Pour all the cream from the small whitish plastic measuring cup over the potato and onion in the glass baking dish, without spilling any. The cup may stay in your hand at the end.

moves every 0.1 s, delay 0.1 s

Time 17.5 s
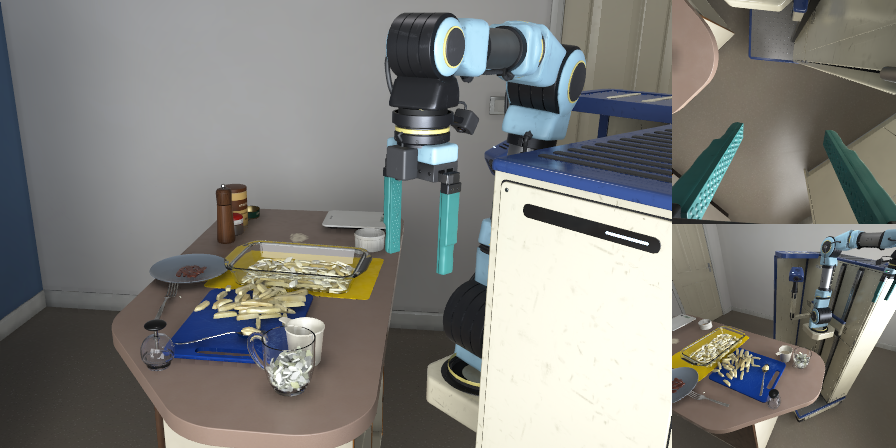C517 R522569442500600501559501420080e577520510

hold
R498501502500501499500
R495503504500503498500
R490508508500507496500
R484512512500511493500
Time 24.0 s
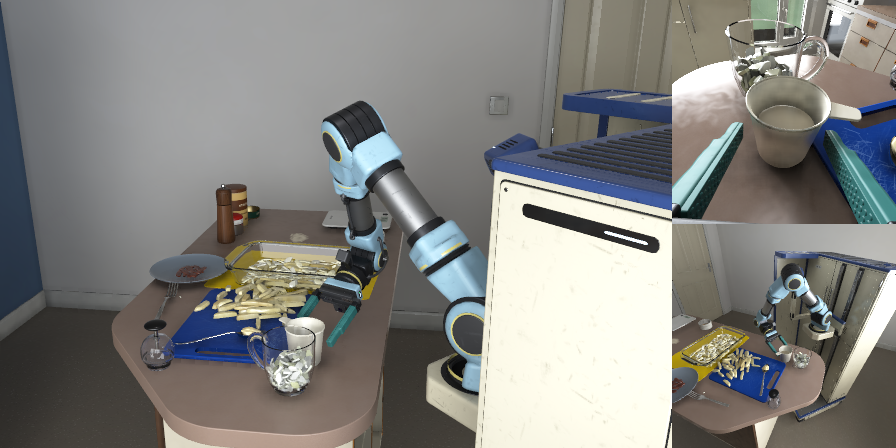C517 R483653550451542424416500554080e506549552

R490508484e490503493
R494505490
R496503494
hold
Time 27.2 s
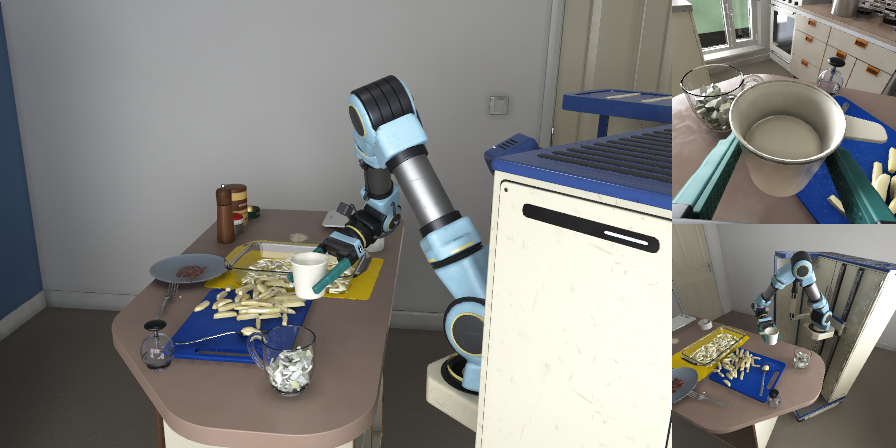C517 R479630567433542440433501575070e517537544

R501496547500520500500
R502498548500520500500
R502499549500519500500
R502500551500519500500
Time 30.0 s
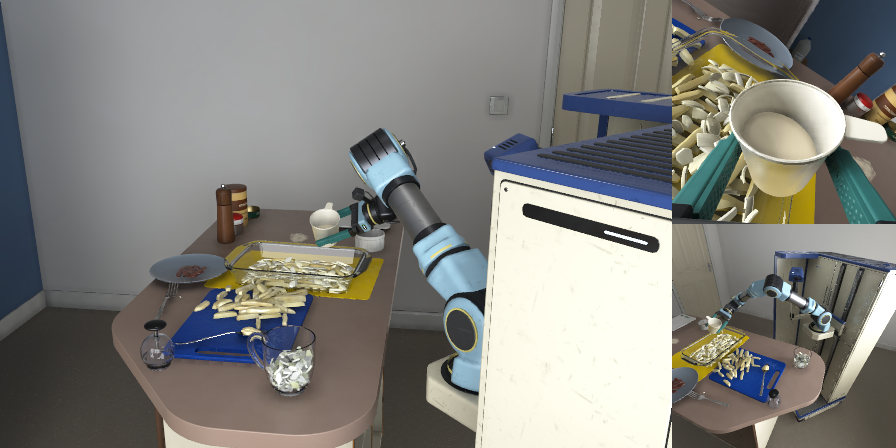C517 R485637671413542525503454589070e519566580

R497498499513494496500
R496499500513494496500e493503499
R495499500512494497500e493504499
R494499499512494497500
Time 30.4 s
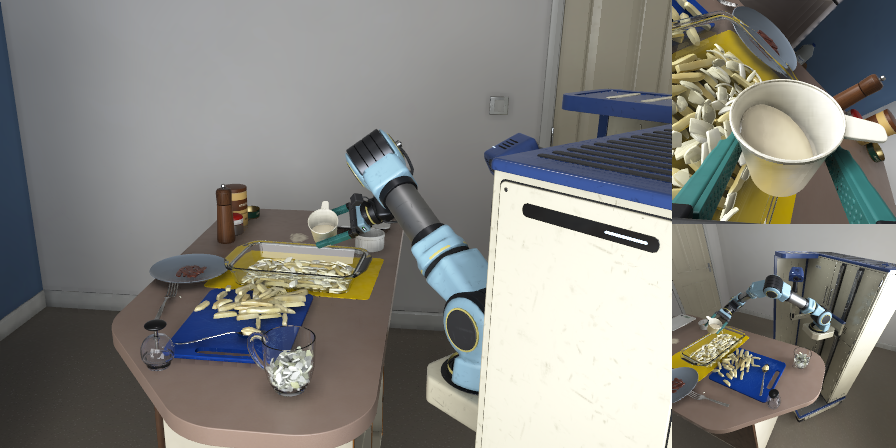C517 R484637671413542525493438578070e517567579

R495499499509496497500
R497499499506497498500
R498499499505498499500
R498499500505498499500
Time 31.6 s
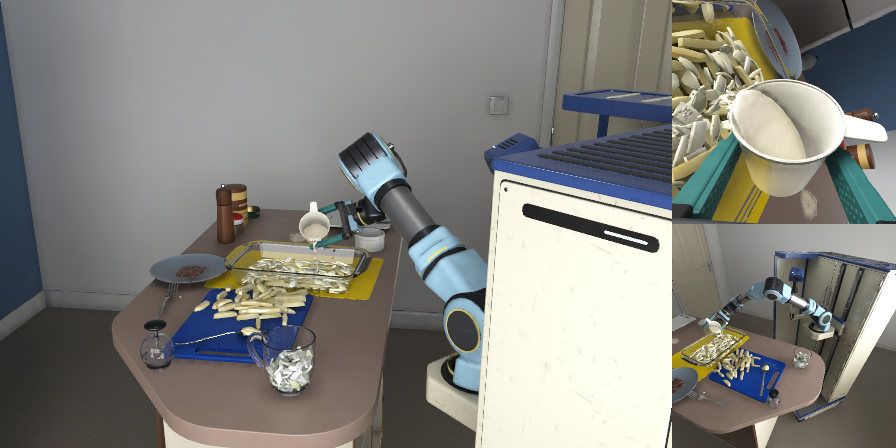C517 R478637670413542525478421557070e514568578

R496499500506498498500
R496499499506498499500
R495499499506497499500
R495499499506497498500
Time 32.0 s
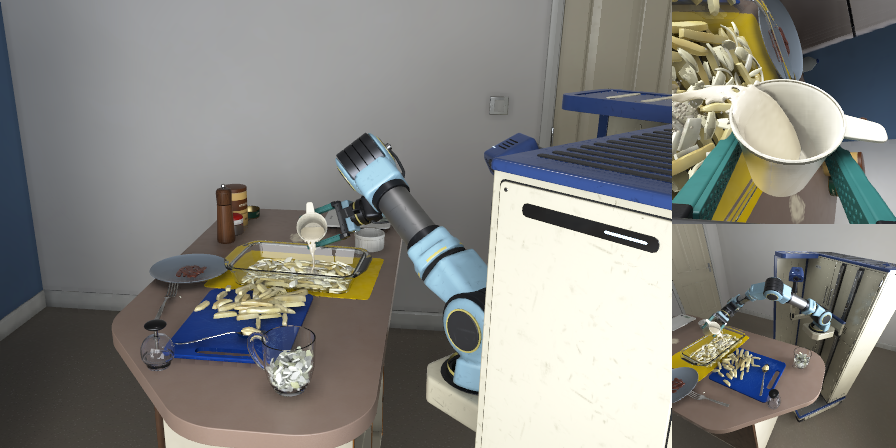C517 R476637671413542525474417549070e513568577

R495499499506497498500
R495498499506497499500
R495499500506497499500
R494499499506497498500e494504498
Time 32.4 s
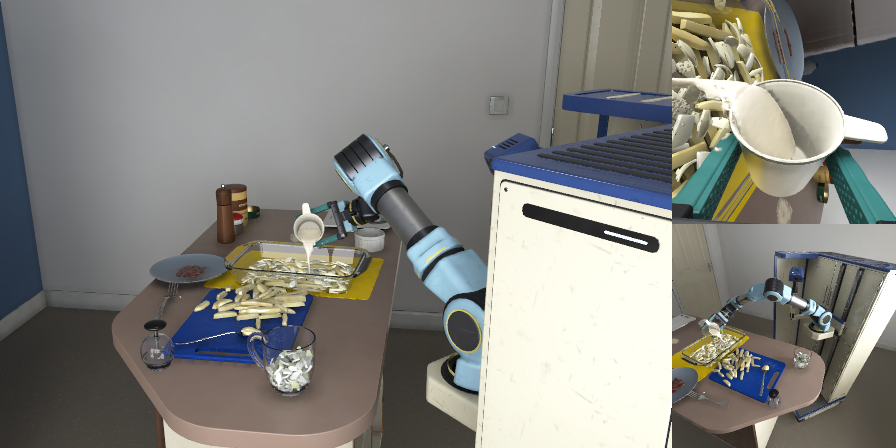C517 R474637670413541525470413540070e512569577

R495499499506497498500
R494499499506497498500
R495498500507497498500
R494499499507497498500
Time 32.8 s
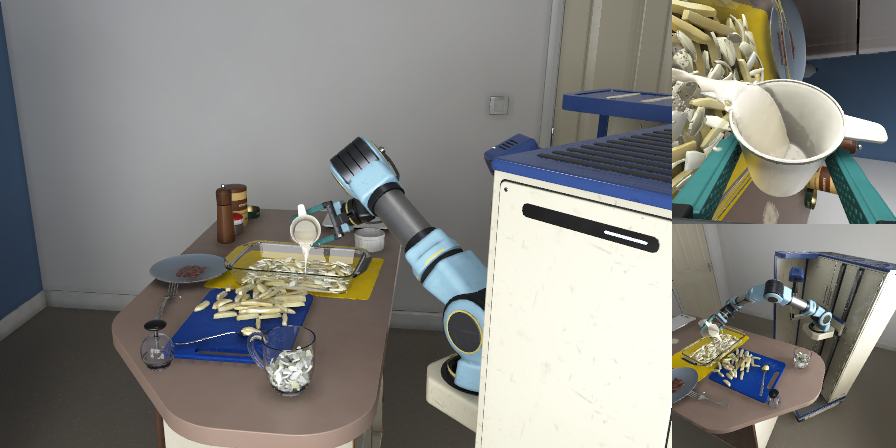C517 R471637670413542525466411530070e509570576

R495499500506497498500
R495499500506497498500
R496499499507497498500
R495499499507497498500
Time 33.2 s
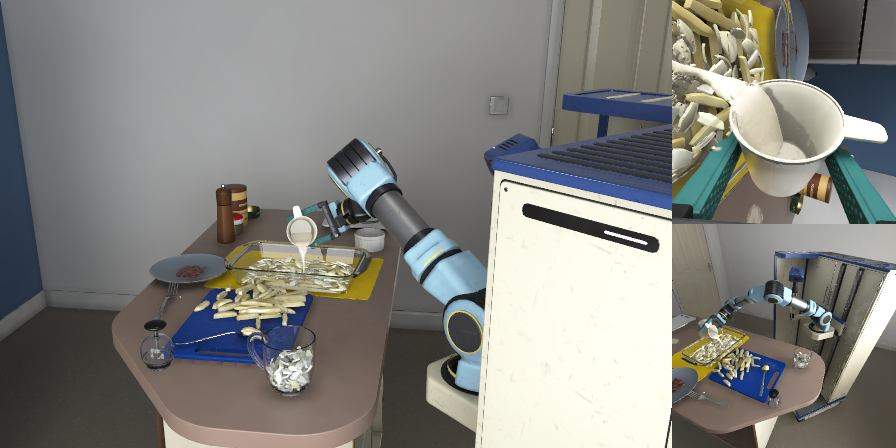C517 R469637670413542525462410520070e508571576

R495499499507497498500
R495499499507496498500
R495499499508496498500
R495499500509496498500
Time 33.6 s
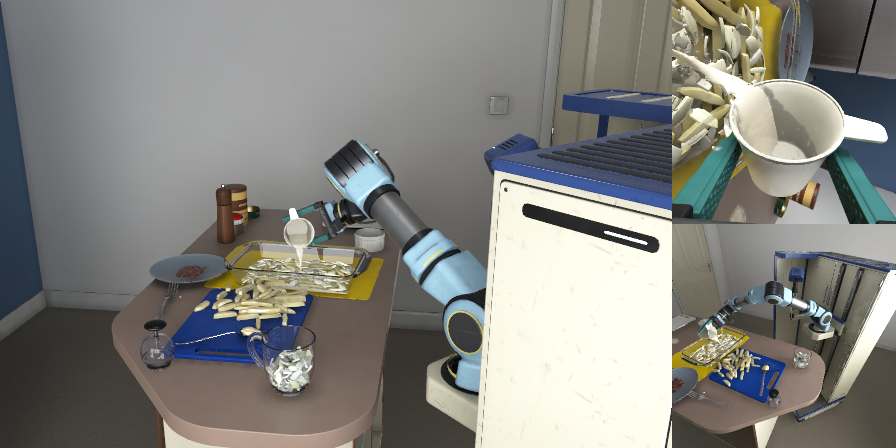C517 R466637670413542525458409508070e507571575

R495499500510495497500
R496499500511495497500
R496499499513494497500e493504498
R497499499514494496500e493504498
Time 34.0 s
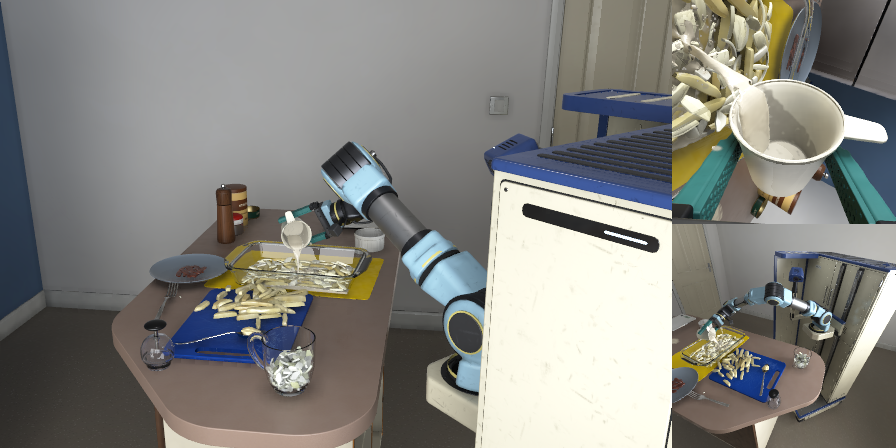C517 R464637670413542525455411490070e505572574

R498499499514493496500
R499498500515493496500
R500498500515493496500
R500499499514493496500
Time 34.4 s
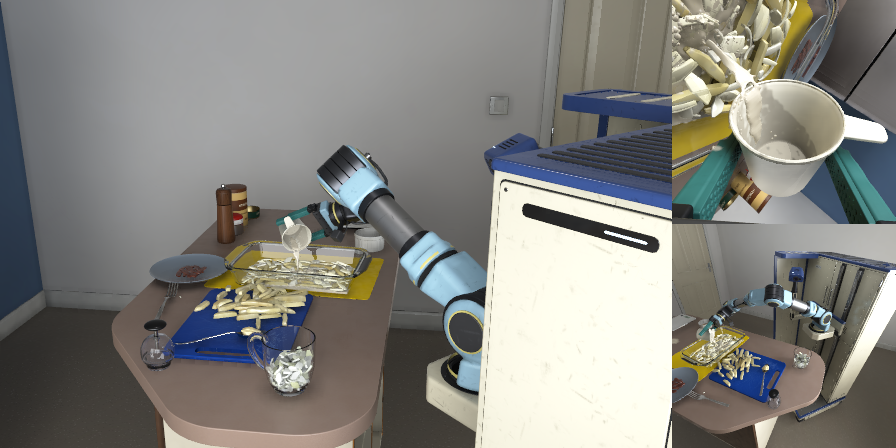C517 R463637670413541525452419467070e503574574

R501499499512494496500
R501499499511495497500
R501499500507497498500
R501500500504498499500
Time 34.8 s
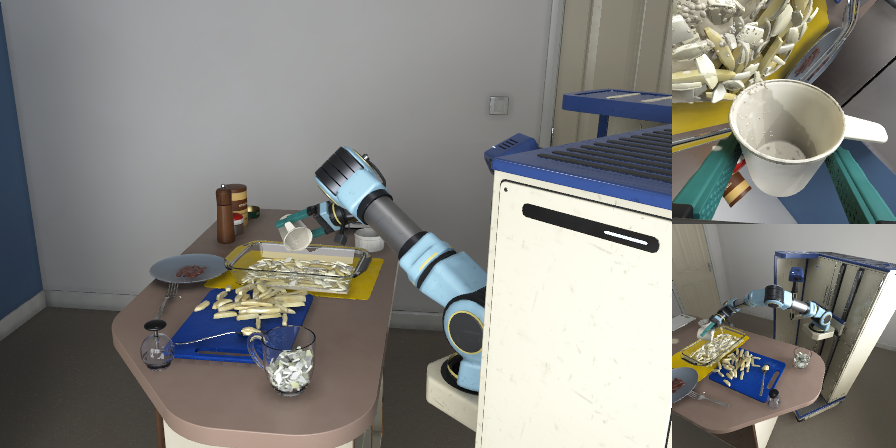C517 R463637670412541525452429449070e502574574

R500499500502499499500
hold
hold
hold
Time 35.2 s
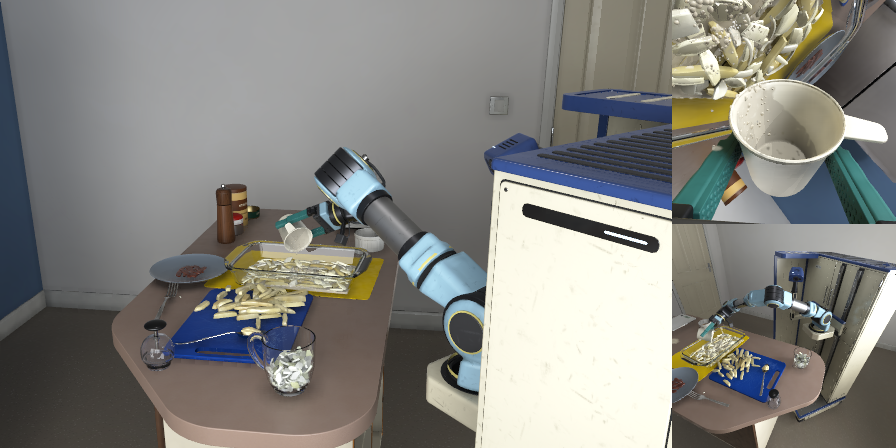C517 R463637670413542525452431447070e502575574

R501499499493504502500e499501500
R501499499484508505500
R500499499473513508500
R501499500465516510500
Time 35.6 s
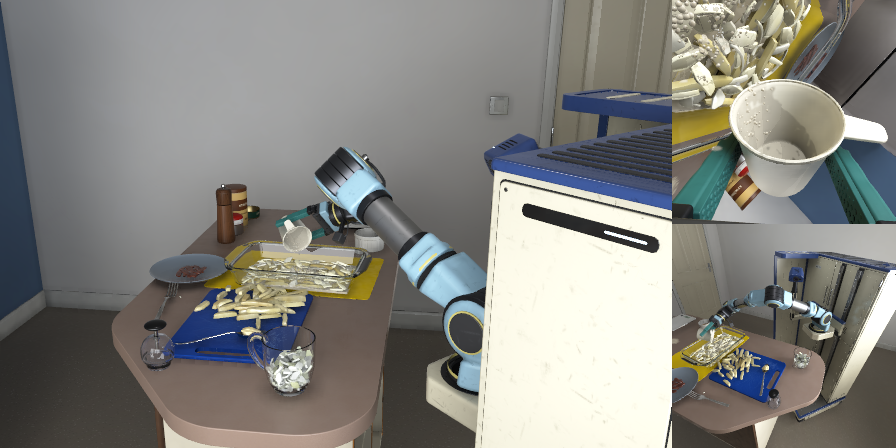C517 R463637670413542525451421463070e502574574

R501498500460519512500e508493502
R501499500458520513500
R500499499458520513500
R501499500458520512500e507494501
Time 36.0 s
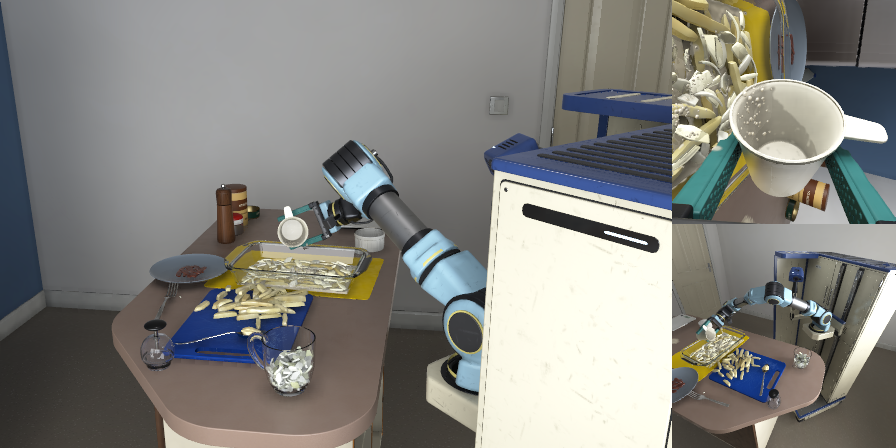C517 R463637670413542525462409519070e506571575

R500499499457520512500
R500499499457521513500
R501498500458521512500
R500497499460519512500e506496501
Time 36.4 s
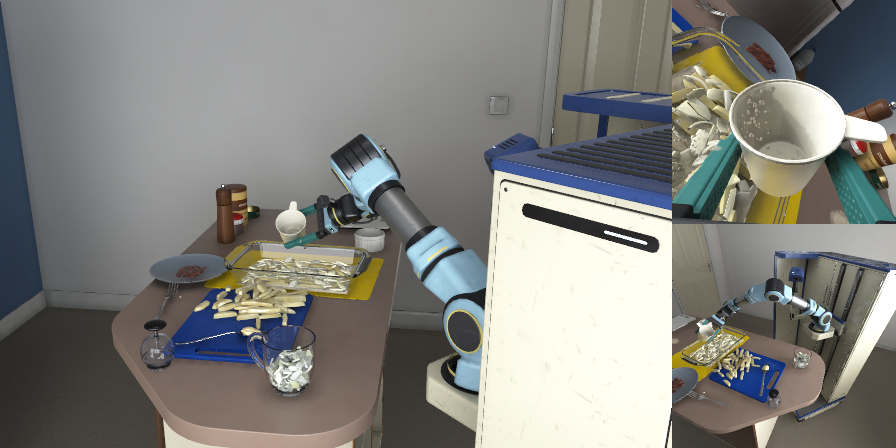C517 R463637670413542525497444583070e510569575

R501492499469514509500
R501486499479510506500
R501479500484508505500
R500476499485507505500
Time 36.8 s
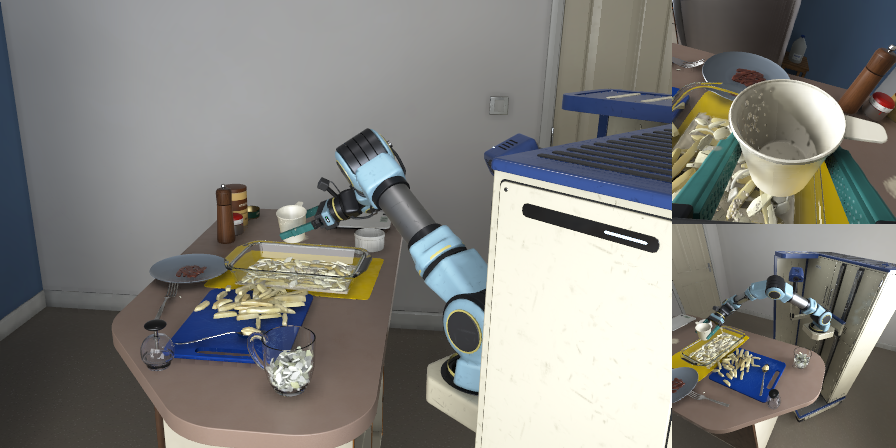C517 R463633670413542525519483597070e512566575

R501478500488506504500
R501484499492504502500
R500492499496502501500
R500496499
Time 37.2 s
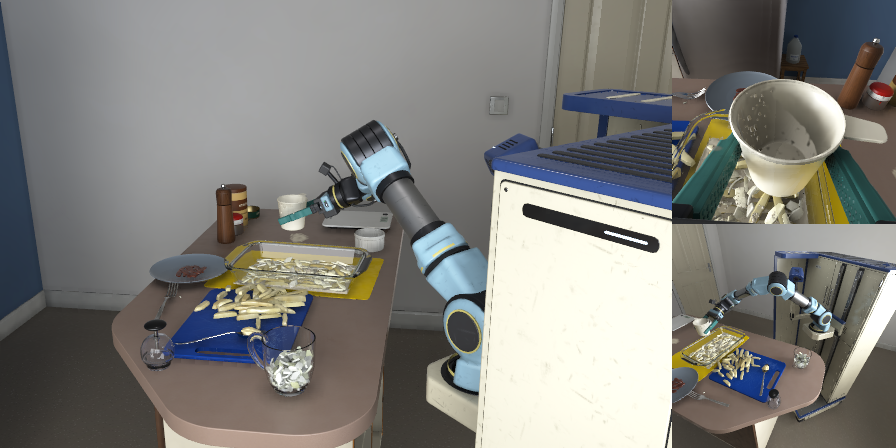C517 R463625670413542525527499596070e514561573

hold
hold
R500499500
hold
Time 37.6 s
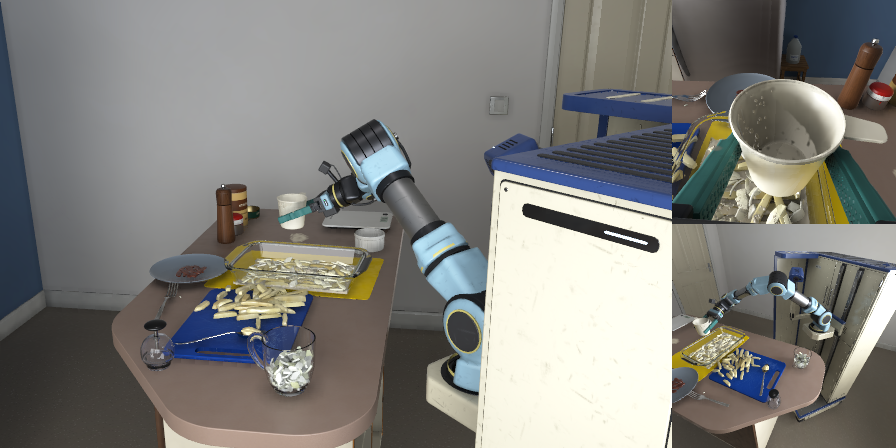C517 R463625670413542525527500596070e515561572

hold
hold
hold
hold
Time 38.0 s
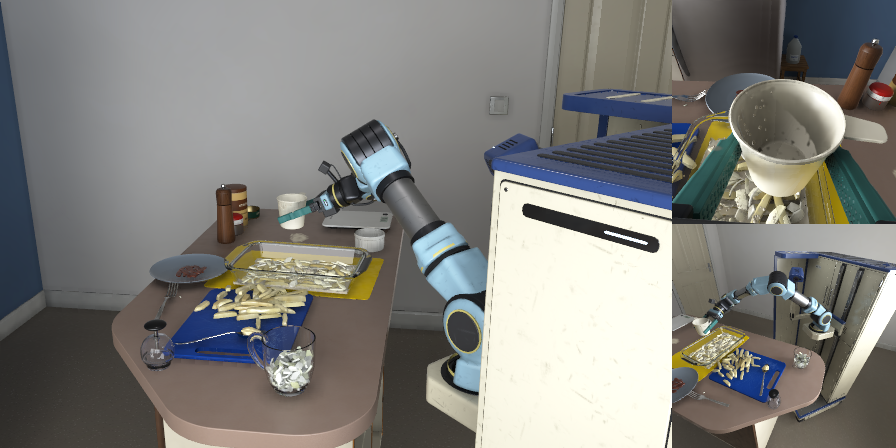C517 R463625670413542525527500596070e515561573

hold
hold
hold
hold
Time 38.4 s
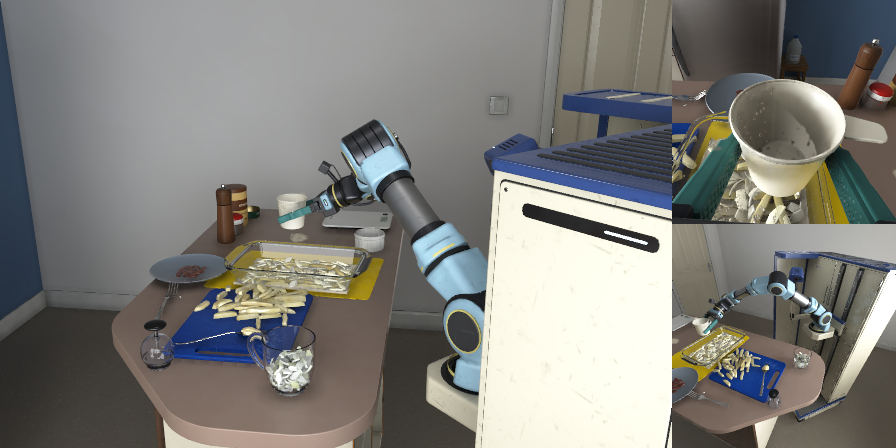C517 R463625670413542525527500596070e515561573

hold
hold
hold
hold
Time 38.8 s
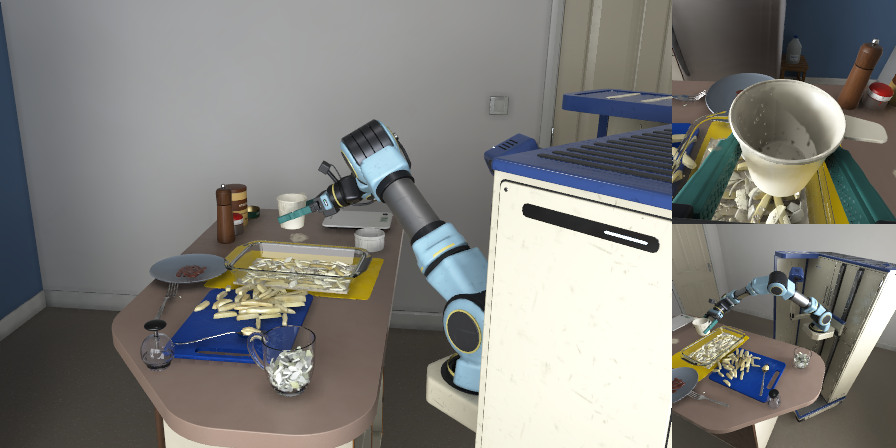C517 R463625670413542525527500596070e515561573

hold
hold
hold
hold
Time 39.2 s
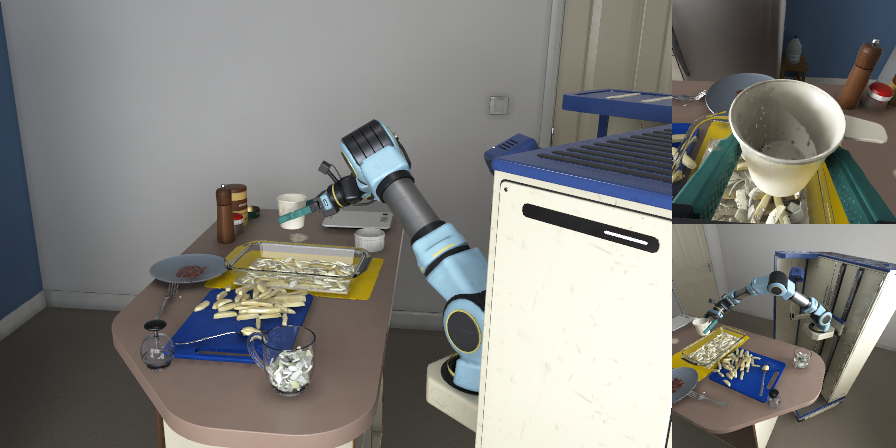C517 R463625670413542525527500596070e515561573

hold
hold
hold
hold
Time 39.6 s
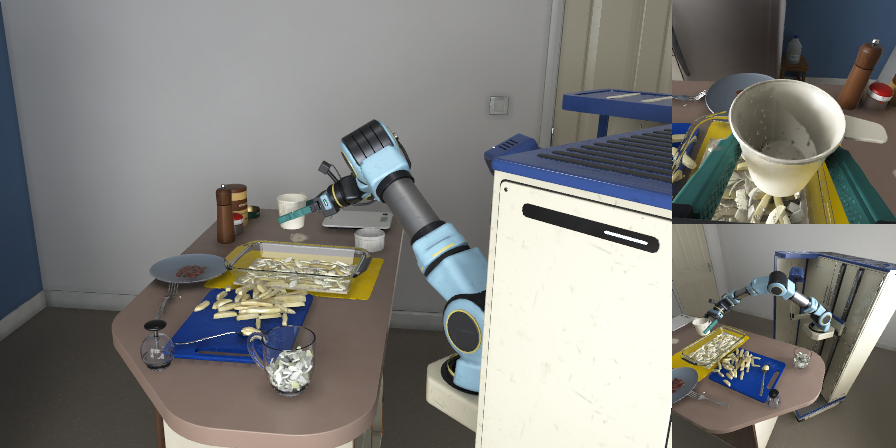C517 R463625670413542525527500596070e515561573

hold
hold
hold
hold
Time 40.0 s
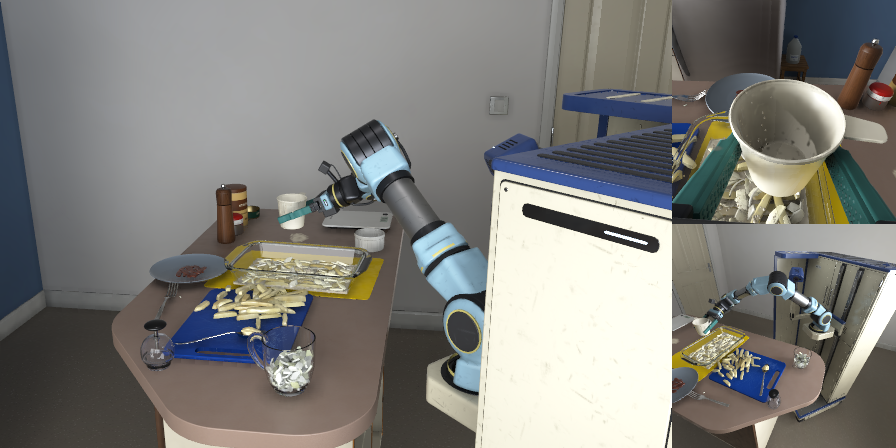C517 R463625670413542525527500596070e515561573

done
